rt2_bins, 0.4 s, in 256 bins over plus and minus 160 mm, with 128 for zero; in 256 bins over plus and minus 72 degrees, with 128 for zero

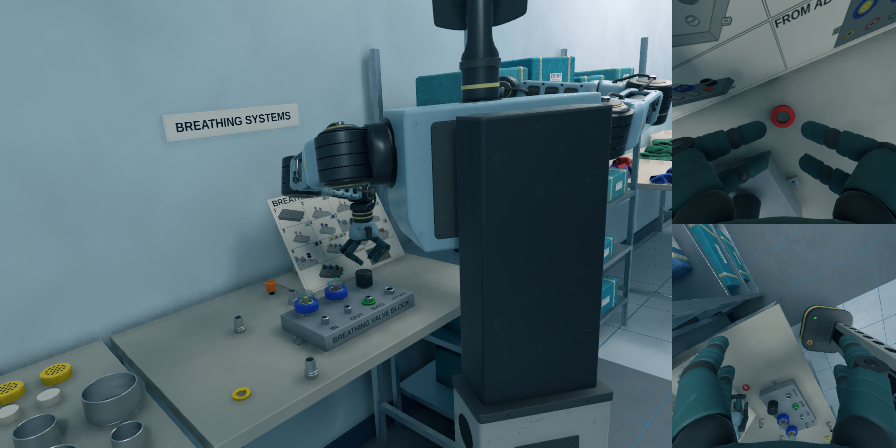R 434 -243 294, 0 0 -100, -99 -13 0, 112, tips 19 -66 131, 19 66 131, -19 66 131, -19 -66 131. L 567 121 54, 0 0 -100, 18 -98 0, 29, tips 19 22 109, 19 -23 109, -19 -23 109, -19 23 109. Base. Camera -715 357 525, 96 -12 -25, -15 -99 -9

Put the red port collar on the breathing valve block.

0 128 128 128 128 128 128 0 128 128 128 128 128 128 128 128 128 128 128 128 129 129 99 128 128 128 189 128 128 128 128 128 128 128 128 128 128 128 128 128 128 128
